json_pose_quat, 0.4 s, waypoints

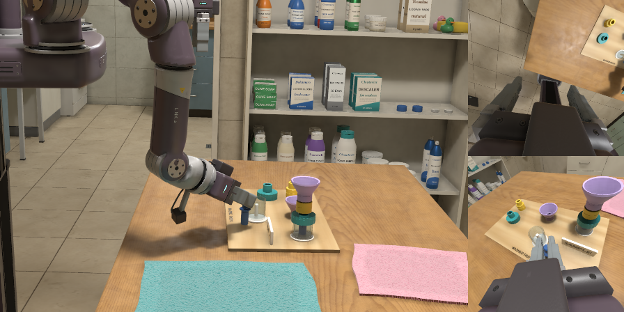R 440 -300 73, 76 42 -49, 48 -88 -1, 12. L 389 141 337, 0 0 -100, 0 -100 0, 94. Base. Camera 190 -1588 538, 16 95 -27, 99 -16 3
{"right": {"position": [0.440, -0.300, 0.073], "rotation": [0.127, -0.838, -0.212, -0.487], "gripper": 0.012}, "left": {"position": [0.389, 0.141, 0.337], "rotation": [0.000, -1.000, 0.000, 0.001], "gripper": 0.094}, "base": [0.000, 0.000, 0.000]}

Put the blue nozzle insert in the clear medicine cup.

{"right": {"position": [0.439, -0.300, 0.062], "rotation": [0.128, -0.837, -0.213, -0.487], "gripper": 0.009}, "left": {"position": [0.389, 0.142, 0.337]}}
